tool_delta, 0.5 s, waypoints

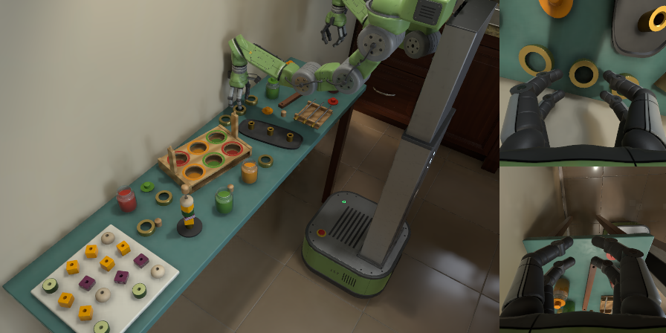R 421 991 1867, 0 100 1, 81 0 -58, 26, tips 18 -21 147, 18 21 146, -18 21 146, -18 -21 146. L -16 1074 1486, 0 100 0, -34 0 -94, 59, tips 18 38 146, 18 -38 147, -18 -38 147, -18 38 147. Base. Camera 1131, 2 70 71, 100 -3 0

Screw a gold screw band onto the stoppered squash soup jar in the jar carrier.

R499499500500500500501t500501500i500500500m500500500r500501500 L503503540500499500501t500500500i500500500m500500500r500500500 B500500500
